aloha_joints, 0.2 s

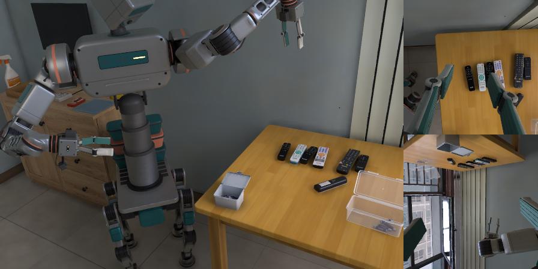R joints 32 40 -29 105 -89 80 -94, 499 -100 294, -3 96 -26, -98 -9 -20, 144. L joints 105 11 57 91 22 128 -39, 263 727 514, -17 23 -96, 86 50 -3, 58. Torso joints 324. Camera 1722 -11 923, -87 18 -46, 24 97 -8
[1.834, 0.197, 0.996, 1.595, 0.387, 2.241, -0.681, 0.40, 0.562, 0.697, -0.503, 1.826, -1.545, 1.393, -1.634, 1.00, 0.324]

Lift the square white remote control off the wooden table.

[1.649, 0.194, 0.840, 1.510, 0.461, 2.386, -0.334, 0.40, 0.563, 0.696, -0.503, 1.825, -1.544, 1.394, -1.635, 1.00, 0.323]
